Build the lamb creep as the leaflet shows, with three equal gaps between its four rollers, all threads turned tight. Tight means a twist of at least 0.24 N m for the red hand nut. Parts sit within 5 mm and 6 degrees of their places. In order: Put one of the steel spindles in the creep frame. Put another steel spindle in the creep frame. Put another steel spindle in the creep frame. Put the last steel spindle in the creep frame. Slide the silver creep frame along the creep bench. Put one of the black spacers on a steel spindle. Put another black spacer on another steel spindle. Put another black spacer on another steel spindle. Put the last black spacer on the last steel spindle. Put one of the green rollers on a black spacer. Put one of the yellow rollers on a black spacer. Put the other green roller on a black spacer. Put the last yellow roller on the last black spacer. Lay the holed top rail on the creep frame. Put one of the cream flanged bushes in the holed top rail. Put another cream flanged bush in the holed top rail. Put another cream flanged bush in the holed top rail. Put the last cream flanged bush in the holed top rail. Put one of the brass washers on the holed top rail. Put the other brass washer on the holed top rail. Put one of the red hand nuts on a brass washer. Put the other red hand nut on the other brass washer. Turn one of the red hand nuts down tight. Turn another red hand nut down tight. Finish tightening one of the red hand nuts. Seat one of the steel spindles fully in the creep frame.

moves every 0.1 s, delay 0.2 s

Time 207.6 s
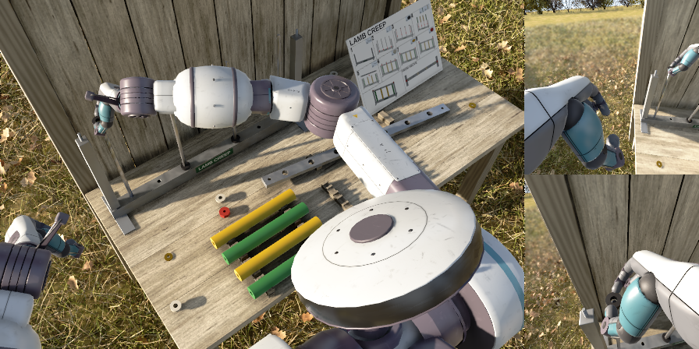C553 R386735470443582490482500598014t524533634i526581635m509555583e537706452 L391723376524588540586500449025t524473633i525410635m509446592e395706228

R500504499
R500505499
R500504499
R500502500
hold
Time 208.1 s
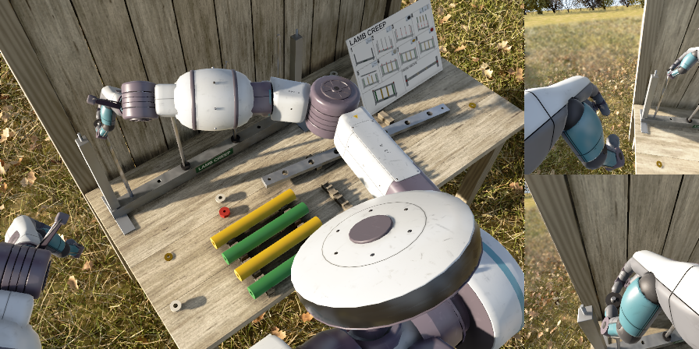C553 R386737470443582490482500598014t524533634i526581635m509555583e537708452 L391723376524588540586500449025t524473633i525410635m509446592e395707228

hold
hold
R500511500
R500524500
R500541500t501502499e503519500
R500550500e503524499
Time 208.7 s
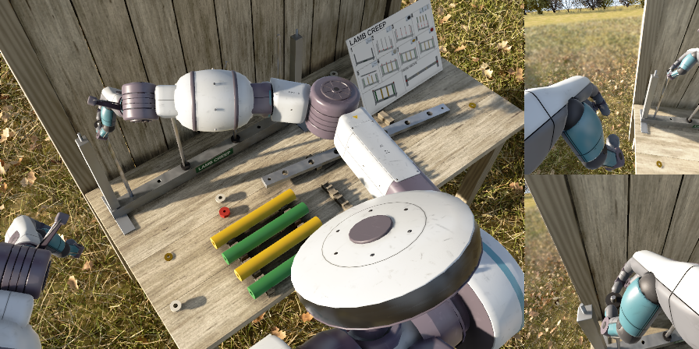C553 R386742470443582490482500598014t524533634i526581635m509555583e538710452 L392723376524588540586500449025t524473633i525410635m509446592e395707228

R500556500e502528498
R500557500e501530497
R500555500e500529496
R500555500e500529495
R500555500e499530493
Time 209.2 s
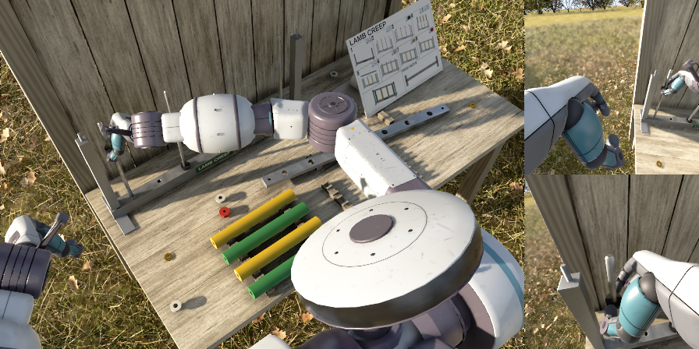C553 R386767470443582489482500598014t525533633i526581635m509555583e538724451 L391723376524588540586500449025t524473633i525410635m509446592e395706228

R500556500e499530492
R500555500e498526492
R501556500e497528491
R500555500m500500499e496529489
R500553500e495528487
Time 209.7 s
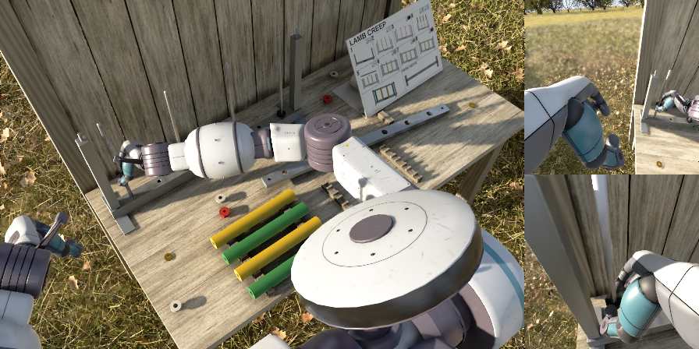C553 R386798470443582489482500598014t525533633i526581635m509555583e537739447 L391723376524588540586500449025t524473633i525410635m509446592e395707228

R501544500e496522489
R501532500t500503499i500496499m500501499e497516492
R500520499t501504498i501495498m500501498e498510494
R500510499t500502499i500497499
R500503500m500499500
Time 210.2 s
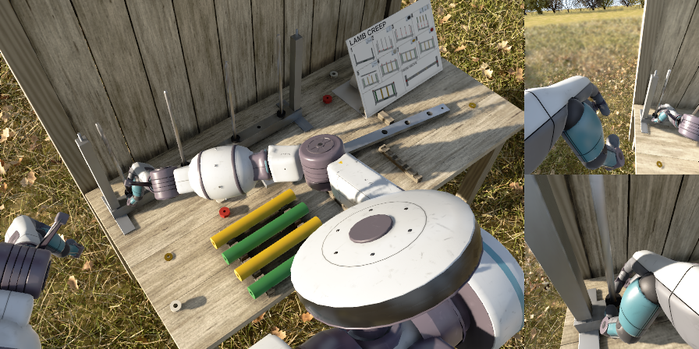C553 R386818470443582489482500598014t525533633i526581635m509555582e535749442 L391723376524588540586500449025t524473633i525410635m509446592e395707228

hold
Rm500499502
hold
hold
Lt500502505i500496507m499500506
Lt500512515i501483517m498494527
